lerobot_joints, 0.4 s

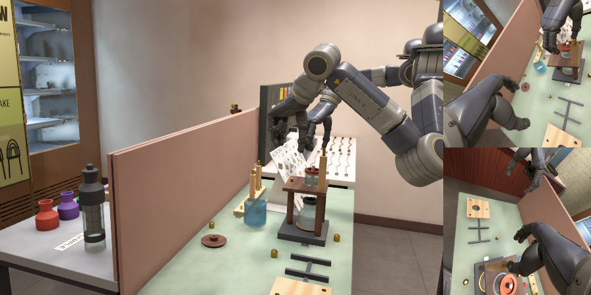R joints 3 82 -88 101 56 -69 51, 369 146 342, -1 -1 -100, 62 79 -2, 51, tips 14 14 124, 24 80 125, 7 80 126, -10 40 66, -21 39 60. L joints 78 55 -48 100 78 -101 -34, 418 369 382, 0 0 -100, -77 64 0, 72, tips 16 -3 124, 24 -90 126, 7 -90 125, -10 -40 66, -21 -39 59. Torso joints 670. Base. Camera 263 1254 559, 35 -91 -21, -93 -36 1
{"right_j1.pos": 2.8, "right_j2.pos": 81.9, "right_j3.pos": -87.7, "right_j4.pos": 101.5, "right_j5.pos": 55.5, "right_j6.pos": -69.2, "right_j7.pos": 50.6, "right_grip.pos": 53, "right_thumb_x.pos": 13.7, "right_thumb_y.pos": 14.0, "right_thumb_z.pos": 123.8, "right_index_x.pos": 23.6, "right_index_y.pos": 79.6, "right_index_z.pos": 125.3, "right_middle_x.pos": 6.7, "right_middle_y.pos": 79.8, "right_middle_z.pos": 125.7, "right_ring_x.pos": -9.8, "right_ring_y.pos": 40.1, "right_ring_z.pos": 66.0, "right_little_x.pos": -21.4, "right_little_y.pos": 38.9, "right_little_z.pos": 59.6, "left_j1.pos": 77.6, "left_j2.pos": 55.3, "left_j3.pos": -47.9, "left_j4.pos": 99.7, "left_j5.pos": 78.5, "left_j6.pos": -100.8, "left_j7.pos": -33.8, "left_grip.pos": 75, "left_thumb_x.pos": 15.5, "left_thumb_y.pos": -3.2, "left_thumb_z.pos": 124.4, "left_index_x.pos": 23.8, "left_index_y.pos": -90.1, "left_index_z.pos": 125.8, "left_middle_x.pos": 6.7, "left_middle_y.pos": -89.9, "left_middle_z.pos": 125.0, "left_ring_x.pos": -9.9, "left_ring_y.pos": -40.1, "left_ring_z.pos": 66.3, "left_little_x.pos": -21.1, "left_little_y.pos": -39.4, "left_little_z.pos": 59.2, "t1.pos": 670.1, "forward.pos": 0.0, "left.pos": 0.0, "turn_left.pos": 0.0}

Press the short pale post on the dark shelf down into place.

{"right_j1.pos": 3.8, "right_j2.pos": 84.2, "right_j3.pos": -86.5, "right_j4.pos": 102.9, "right_j5.pos": 57.0, "right_j6.pos": -69.8, "right_j7.pos": 50.9, "right_grip.pos": 30, "right_thumb_x.pos": 15.9, "right_thumb_y.pos": 30.0, "right_thumb_z.pos": 122.3, "right_index_x.pos": 23.1, "right_index_y.pos": 71.5, "right_index_z.pos": 124.3, "right_middle_x.pos": 6.1, "right_middle_y.pos": 71.6, "right_middle_z.pos": 123.2, "right_ring_x.pos": -9.8, "right_ring_y.pos": 40.1, "right_ring_z.pos": 63.5, "right_little_x.pos": -20.4, "right_little_y.pos": 38.9, "right_little_z.pos": 56.6, "left_j1.pos": 77.6, "left_j2.pos": 55.7, "left_j3.pos": -47.6, "left_j4.pos": 99.9, "left_j5.pos": 78.9, "left_j6.pos": -101.1, "left_j7.pos": -33.4, "left_grip.pos": 75, "left_thumb_x.pos": 15.6, "left_thumb_y.pos": -3.9, "left_thumb_z.pos": 124.4, "left_index_x.pos": 23.8, "left_index_y.pos": -89.8, "left_index_z.pos": 125.8, "left_middle_x.pos": 6.7, "left_middle_y.pos": -89.5, "left_middle_z.pos": 125.0, "left_ring_x.pos": -10.0, "left_ring_y.pos": -40.1, "left_ring_z.pos": 66.3, "left_little_x.pos": -20.8, "left_little_y.pos": -39.5, "left_little_z.pos": 59.2, "t1.pos": 667.9, "forward.pos": 0.0, "left.pos": 0.0, "turn_left.pos": 0.0}
